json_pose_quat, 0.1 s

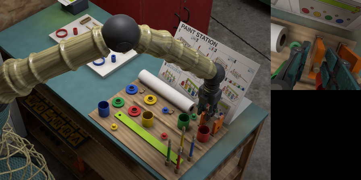R 790 -625 83, 0 0 -100, 8 -100 0, 32. Base. Camera -153 -1259 1407, 44 51 -73, 76 -65 0
{"arm": {"position": [0.790, -0.625, 0.083], "rotation": [0.002, 0.999, 0.039, 0.000], "gripper": 0.032}, "base": [0.000, 0.000, 0.000]}

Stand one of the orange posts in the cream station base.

{"arm": {"position": [0.790, -0.625, 0.084], "rotation": [0.002, 0.999, 0.044, 0.000], "gripper": 0.000}}
